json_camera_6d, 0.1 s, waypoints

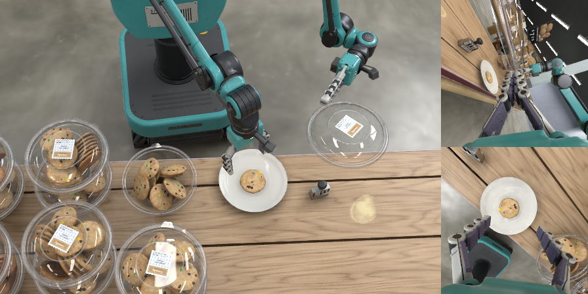R 70 36 1438, 6 55 83, -82 50 -27, 100. L 304 -137 1504, -56 70 -45, -3 -56 -83, 0. Camera 1435, 0 -47 -89
{"right": {"position": [0.070, 0.036, 1.438], "rotation": [0.568, 0.666, -0.483, -0.821, 0.502, -0.273], "gripper": 0.100}, "left": {"position": [0.304, -0.137, 1.504], "rotation": [0.830, 0.446, -0.335, -0.033, -0.560, -0.828], "gripper": 0.000}}

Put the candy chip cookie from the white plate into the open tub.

{"right": {"position": [0.096, 0.061, 1.490], "rotation": [0.569, 0.665, -0.483, -0.820, 0.504, -0.272], "gripper": 0.100}, "left": {"position": [0.305, -0.138, 1.505], "rotation": [0.832, 0.443, -0.334, -0.033, -0.561, -0.827], "gripper": 0.000}}
